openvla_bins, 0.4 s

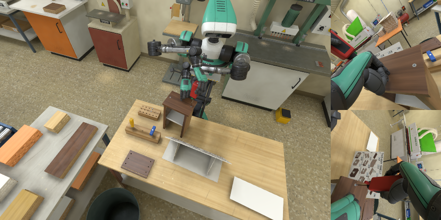R 185 -119 1005, -33 77 55, 67 60 -43, 35, tips 9 21 124, 19 70 125, 4 73 125, -12 66 121, -28 67 109. L 113 -77 1159, -7 83 55, 6 -55 83, 0, tips 21 -44 80, 17 -51 125, 6 -44 75, -10 -40 66, -22 -39 60. Base. Camera 1209, 3 -60 -80

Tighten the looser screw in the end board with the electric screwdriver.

128 128 128 128 128 128 55 129 128 128 128 128 128 128 128 128 128 128 128 128 128 128 128 128 128 128 128 128 0 128 128 128 128 128 128 128 128 128 128 128 128 128 128 128 128 128 128
